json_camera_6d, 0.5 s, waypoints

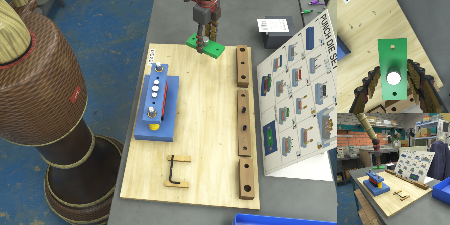R 135 -256 1101, 7 54 84, 59 -70 40, 55. Base. Camera 1774, -5 -54 -84
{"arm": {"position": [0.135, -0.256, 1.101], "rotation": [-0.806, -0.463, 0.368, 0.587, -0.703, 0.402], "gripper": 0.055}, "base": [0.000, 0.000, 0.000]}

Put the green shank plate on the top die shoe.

{"arm": {"position": [0.027, -0.181, 0.987], "rotation": [-0.323, -0.781, 0.535, 0.944, -0.304, 0.126], "gripper": 0.044}, "base": [0.000, 0.000, 0.000]}
